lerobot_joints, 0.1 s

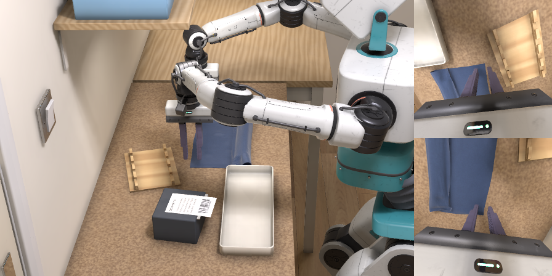R joints 101 9 -115 52 -66 80 -68, 597 -106 38, -1 0 -100, 96 27 -1, 28. L joints 103 19 -111 75 107 -78 -22, 538 108 38, -1 0 -100, 96 27 0, 28. Torso joints 266. Base. Camera -98 1606 1133, 31 -78 -54, -94 -34 -4
{"right_j1.pos": 101.4, "right_j2.pos": 9.4, "right_j3.pos": -114.9, "right_j4.pos": 51.9, "right_j5.pos": -66.3, "right_j6.pos": 79.9, "right_j7.pos": -68.0, "right_grip.pos": 22, "left_j1.pos": 103.4, "left_j2.pos": 19.5, "left_j3.pos": -110.7, "left_j4.pos": 75.4, "left_j5.pos": 106.8, "left_j6.pos": -78.3, "left_j7.pos": -22.4, "left_grip.pos": 22, "t1.pos": 266.1, "forward.pos": 0.0, "left.pos": 0.0, "turn_left.pos": 0.0}

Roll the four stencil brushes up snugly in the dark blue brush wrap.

{"right_j1.pos": 101.4, "right_j2.pos": 9.6, "right_j3.pos": -115.0, "right_j4.pos": 52.5, "right_j5.pos": -66.5, "right_j6.pos": 79.4, "right_j7.pos": -67.6, "right_grip.pos": 22, "left_j1.pos": 103.4, "left_j2.pos": 19.6, "left_j3.pos": -110.8, "left_j4.pos": 75.6, "left_j5.pos": 106.5, "left_j6.pos": -78.1, "left_j7.pos": -22.2, "left_grip.pos": 22, "t1.pos": 266.1, "forward.pos": -0.2, "left.pos": 0.0, "turn_left.pos": 0.0}
